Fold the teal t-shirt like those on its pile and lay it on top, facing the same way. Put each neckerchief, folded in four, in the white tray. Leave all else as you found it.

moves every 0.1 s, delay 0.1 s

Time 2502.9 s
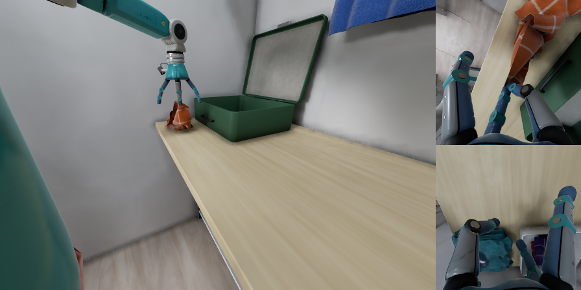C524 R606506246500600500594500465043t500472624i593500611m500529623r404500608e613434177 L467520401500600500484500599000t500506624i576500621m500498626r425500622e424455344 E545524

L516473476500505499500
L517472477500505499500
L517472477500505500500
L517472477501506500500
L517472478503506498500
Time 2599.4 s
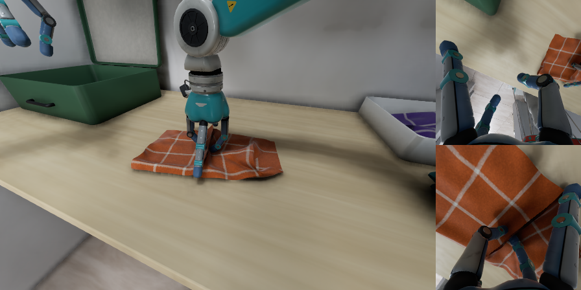C534 R495550322500600500599500485005t500490623i597500608m500508623r404500608e556468293 L425502320501600500564500577044t500529623i594500611m500471623r404500608e370454273 E504534

Rt500525482i495500504m500468472r505500504
Rt500526480i495500504m500466468r507500505
Ri495500504r505500504
Ri495500504r505500504
Ri495500504r506500504
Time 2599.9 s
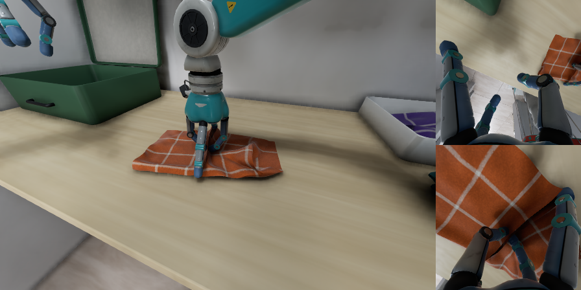C534 R495550322500600500599500485000t500493622i590500613m500506621r410500614e556468293 L425502320501600500564500577044t500529623i594500611m500471623r404500608e370454273 E504534

Ri494500504
Ri494500504r506500504
Ri495500503r506500503
Ri495500503r506500503
hold
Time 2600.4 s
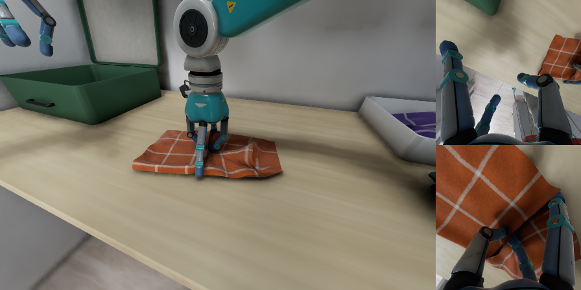C534 R495550322500600500599500485000t500493622i583500619m500506621r419500619e556468293 L425502320501600500564500577044t500529623i594500611m500471623r404500608e370454273 E504534

Ri497500502r504500502
Rr504500502
hold
Ri500500499
Ri501500499
Ri500500499
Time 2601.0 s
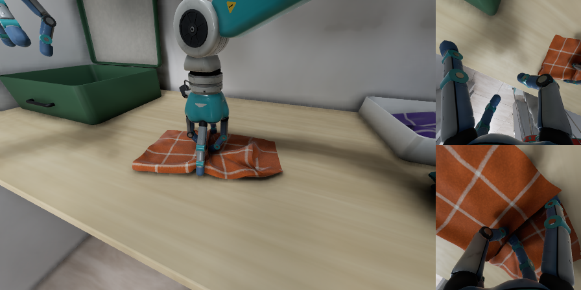C534 R495550322500600500599500485000t500493622i579500621m500506621r424500622e556468293 L425502320501600500564500577044t500529623i594500611m500471623r404500608e370454273 E504534

Ri497500501
hold
Ri497500502
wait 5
Ri500500499
hold
hold
hold
R501498499
R501494499i500500501
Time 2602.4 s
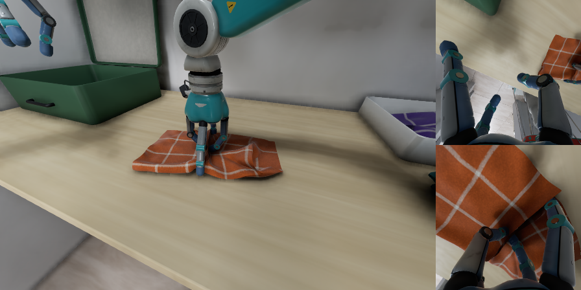C534 R495550322500600500599500485000t500493622i576500621m500506621r424500622e556468293 L425502320501600500564500577044t500529623i594500611m500471623r404500608e370454273 E504534

R501489499
R500483499
R500480499
R500479499
R501479500i500500499
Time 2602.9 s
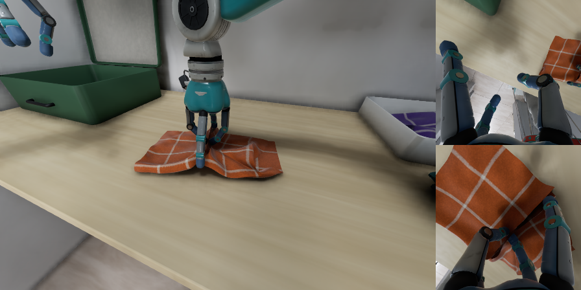C534 R495544322499600500599500485000t500493622i576500622m500506621r425500622e557464293 L425502320501600500564500577044t500529623i594500611m500471623r404500608e370454273 E504534

R501479500500501499500
R502479500
R502478500500501500500
R504479500500502500500
R504480500i500500501
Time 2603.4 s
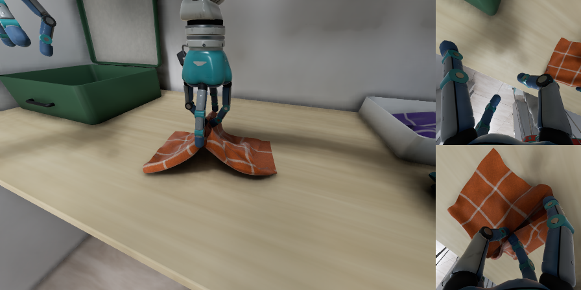C534 R496533322500600500599500484000t500493622i576500621m500506622r425500622e559457293 L425502320501600500564500577044t500529623i594500611m500471623r404500608e370454273 E504534

R504480500
R503479500500501500500
R504479500i499500500
R504479500500501500500
R504480501500502500500
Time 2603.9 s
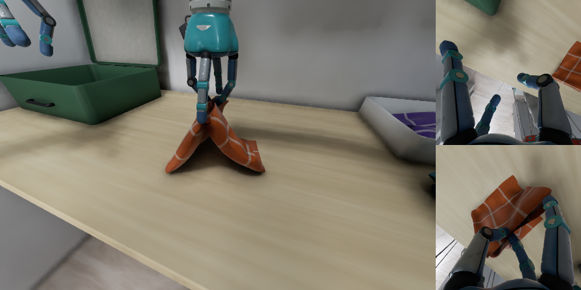C534 R499522323500600500598500482000t500493622i576500622m500506622r425500622e562451292 L425502320501600500564500577044t500529623i594500611m500471623r404500608e370454273 E504534

R505480501e505487497
R507480501e504488498
R507480501500501500500e505490498
R507480502e504490498
R507480502500501500500
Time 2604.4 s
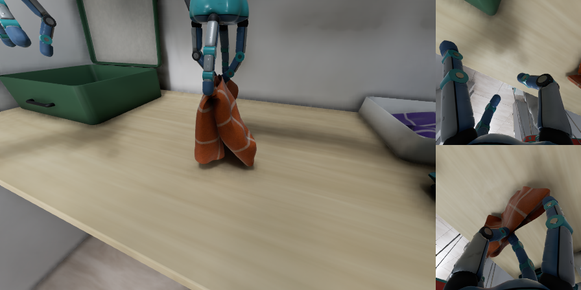C534 R502512324500600500598500479000t500493622i575500622m500506622r425500622e565445291 L425502320501600500564500577044t500529623i594500611m500471623r404500608e370454273 E504534

R507482501500501500500
R506484501500501500500
R505487501
R503491501500501500500
R502495500
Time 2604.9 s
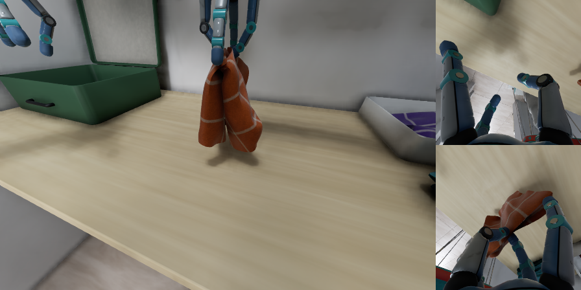C534 R505503325500600500597500478000t500493622i575500622m500506622r425500622e568440289 L425502320501600500564500577044t500529623i594500611m500471623r404500608e370454273 E504534

hold
hold
hold
hold
hold
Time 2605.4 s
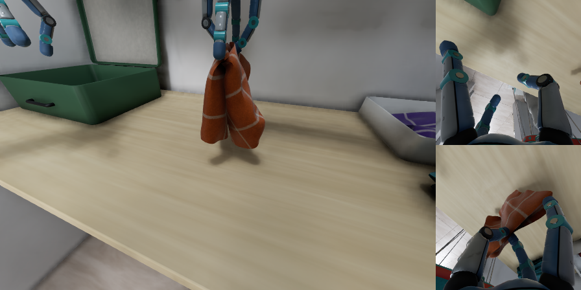C534 R506502325500600500597500477000t500493622i575500622m500506622r425500622e568440289 L425502320501600500564500577044t500529623i594500611m500471623r404500608e370454273 E504534

hold
R500499499
hold
hold
hold
